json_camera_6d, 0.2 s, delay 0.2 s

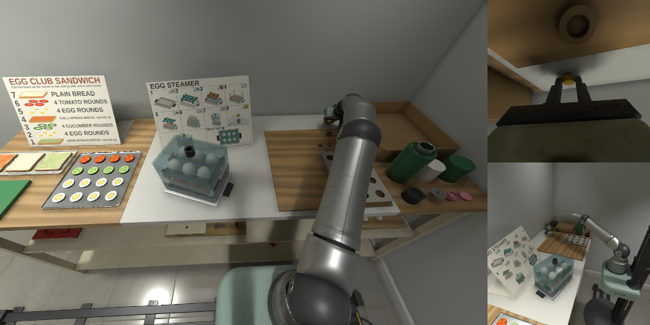R 450 -222 984, 5 9 100, -100 -7 6, 26. Base. Head -2 49. Camera 627, 0 -65 -76
{"arm": {"position": [0.450, -0.222, 0.984], "rotation": [-0.072, 0.994, -0.082, -0.996, -0.068, 0.056], "gripper": 0.026}, "base": [0.000, 0.000, 0.000], "head": [-0.042, 0.860]}

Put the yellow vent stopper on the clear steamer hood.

{"arm": {"position": [0.437, -0.235, 0.960], "rotation": [-0.072, 0.994, -0.082, -0.996, -0.068, 0.056], "gripper": 0.018}, "base": [0.000, 0.000, 0.000], "head": [-0.044, 0.860]}
